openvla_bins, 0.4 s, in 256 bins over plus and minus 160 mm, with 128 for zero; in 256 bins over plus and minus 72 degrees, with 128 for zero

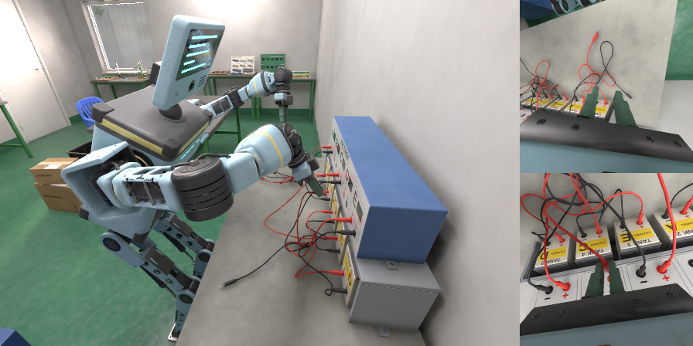R 184 56 744, 59 73 34, 13 -50 85, 10. L 117 -261 1179, 2 98 18, 50 -17 85, 28. Base. Camera 1444, -3 -86 -51

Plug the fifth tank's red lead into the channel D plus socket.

137 129 127 128 128 128 0 128 128 128 128 128 128 64 128 128 128
